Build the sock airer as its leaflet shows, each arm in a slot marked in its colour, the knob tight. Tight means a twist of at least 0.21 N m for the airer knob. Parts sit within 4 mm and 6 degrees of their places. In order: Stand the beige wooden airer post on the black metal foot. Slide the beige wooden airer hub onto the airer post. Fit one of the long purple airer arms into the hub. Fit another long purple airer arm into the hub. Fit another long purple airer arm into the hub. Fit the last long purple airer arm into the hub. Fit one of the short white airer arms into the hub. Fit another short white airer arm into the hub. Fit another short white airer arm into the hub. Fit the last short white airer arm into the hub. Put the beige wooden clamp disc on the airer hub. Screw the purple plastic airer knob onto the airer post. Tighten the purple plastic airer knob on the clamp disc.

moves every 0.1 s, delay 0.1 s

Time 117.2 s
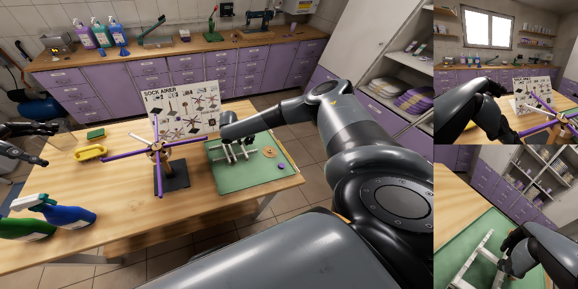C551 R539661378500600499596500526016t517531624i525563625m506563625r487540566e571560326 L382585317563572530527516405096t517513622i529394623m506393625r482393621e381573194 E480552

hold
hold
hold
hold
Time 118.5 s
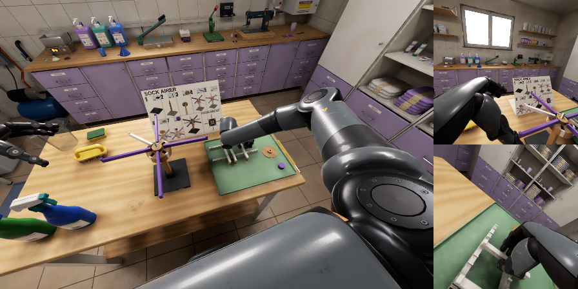C551 R540668378500600500596500527016t517531624i525563625m506563625r487540566e569564326 L382585317563572530527516405096t517513622i529394623m506393625r482393621e381573194 E480552

Rt500503500i500497500m500497500
Rt500505500i499495500m500495500
R500500500t500505500i499494500m500495500
Rt500505500i499494500m500494500
Rt500499500i499494500m500499500
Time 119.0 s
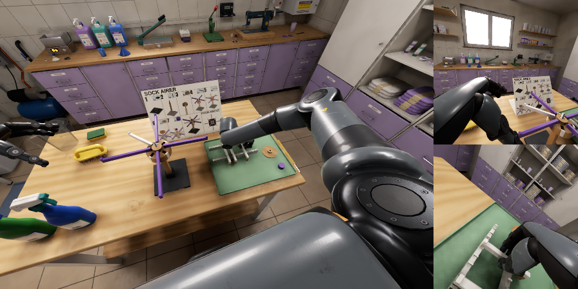C551 R540668378500600500596500527008t517534624i525559625m506559625r487540566e569564326 L382585317563572530527516405096t517513622i529394623m506393625r482393621e381573194 E480552

Rt501505499i500498499m500498499
Rt501511496i500496498m500496497r500500498
Rt502518494i500494497m500493496r500500497
hold
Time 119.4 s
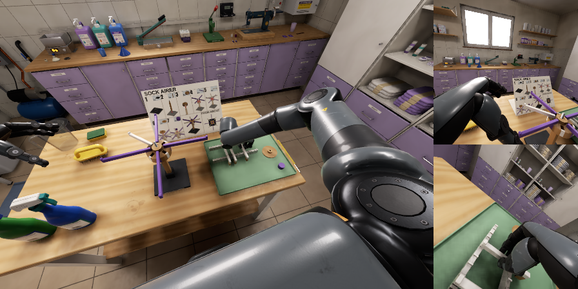C551 R540668378500600500596500527006t517535624i524558625m506558625r487540566e569564326 L382585317563572530527516405096t517513622i529394623m506393625r482393621e381573194 E480552

Ri499491497m500492497r500500497
Rr500500497
hold
Rr500500497
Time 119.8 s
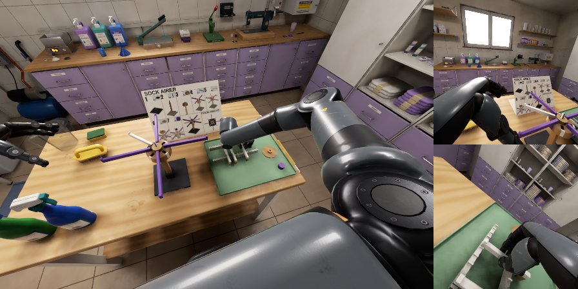C551 R540668378500600500596500527005t517536623i524557625m506557625r487540562e569564326 L382585317563572530527516405096t517513622i529394623m506393625r482393621e381573194 E480552

hold
R500498500
R500490500r500501498
R500479500
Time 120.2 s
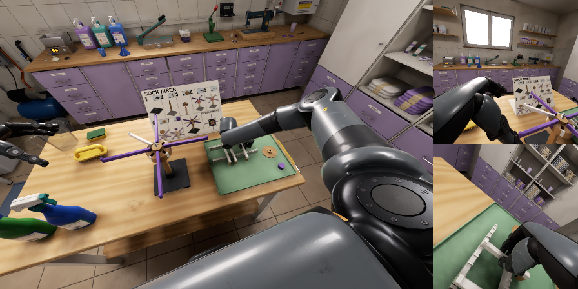C551 R540667378500600500596500527005t517536623i524557625m506557625r487540559e570563326 L382585317563572530527516405096t517513622i529394623m506393625r482393621e381573194 E480552

R498467499500498500500e511478500
R494459496500495500500r500501499e513472499
R486461491500489500500e512474498
R479467487500484500500e509479498
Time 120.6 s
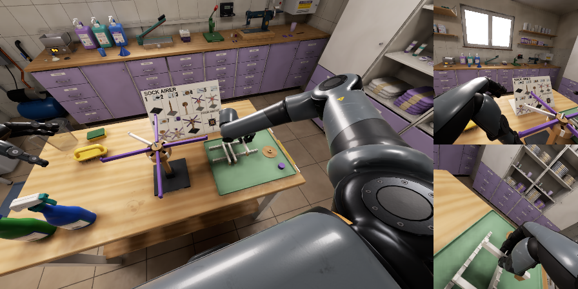C551 R537651377500600500594500535005t517536623i524557625m506557625r487542557e575553326 L382585317563572530527516405096t517513622i529394623m506393625r482393621e381573194 E480552

R475471485500482500500r500501499e505482498 Le500500499
R475472486500482500500
R475473486500481500500
R475473485500481500500
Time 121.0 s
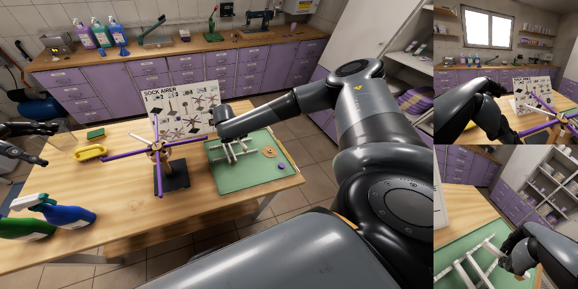C551 R524638370500600501579500562005t517536623i524557625m506557625r486543557e578546325 L382585317563572530527516405096t517513622i529394623m506393625r482393621e381573194 E480552

R476473485500481500500
R476472485500481500500
R475472485499481500500
R475472485499481500500e498484498
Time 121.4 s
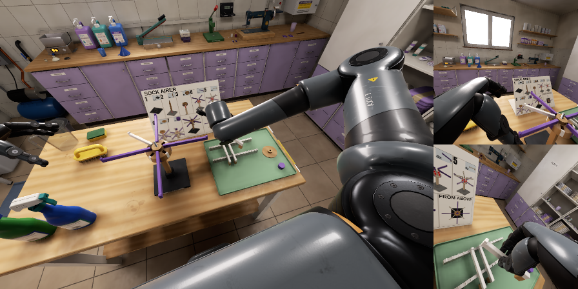C551 R515627364500600500561500579005t517536623i524557625m506557625r486543557e579540324 L382585317563572530527516405096t517513622i529394623m506393625r482393621e381573194 E480552

R475473486500481500500
R475473485500482500500
R475474485500482500500
R474476485500481500500
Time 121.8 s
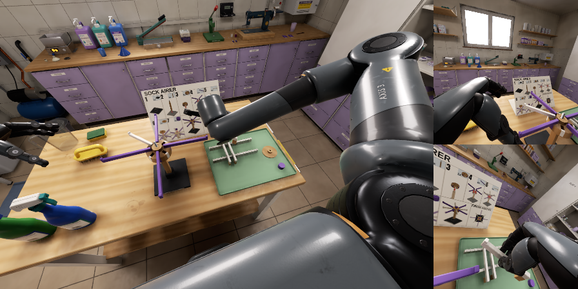C551 R504616358500600500537500593005t517536623i524557625m506557625r486543557e579535323 L382585317563572530527516405096t517513622i529394623m506393625r482393621e381573194 E480552

R473478484500481500500
R473480484500481500500e494490500
R472483483500481500500e493488500
R471485483499481500500e491492501
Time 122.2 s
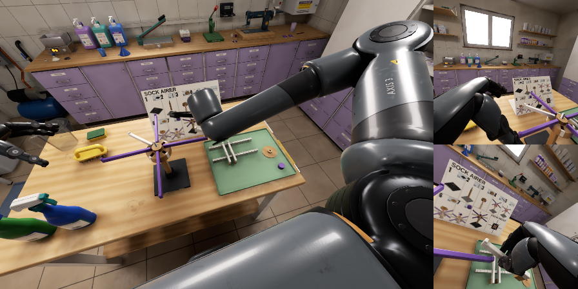C551 R492607351500600501509499600005t517536623i524557625m506557625r486543557e577530323 L382585317563572530527516405096t517513622i529394623m506393625r482393621e381573194 E480552

R470487482499481500500e490494502
R469489482500482501500
R469492482500482501500
R468494482500481500500
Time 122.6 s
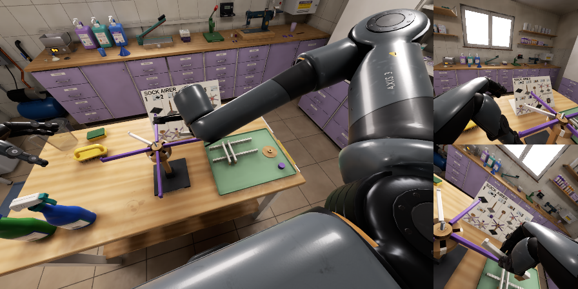C551 R479602343500600500482500598005t517536623i524557625m506557625r486543557e571528324 L382585317563572530527516405096t517513622i529394623m506393625r482393621e381573194 E480552

R467496481500481500500
R466498480500481501500e481499505
R466499480499481501500e480498504
R466500480499481500500
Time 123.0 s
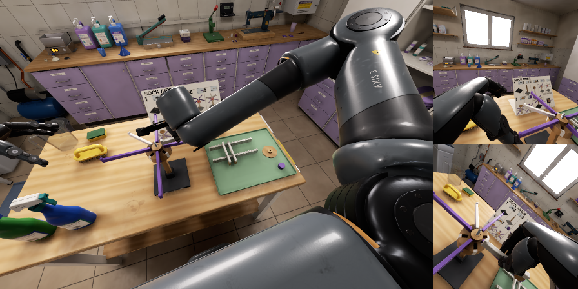C551 R464601335500600500455500589005t517536623i524557625m506557625r486543557e563528326 L382585317563572530527516405096t517513622i529394623m506393625r482393621e381573194 E480552

R465500480500481500500
R465499480500481501500
R466500480500481501500
R466500480500482501500e475500501
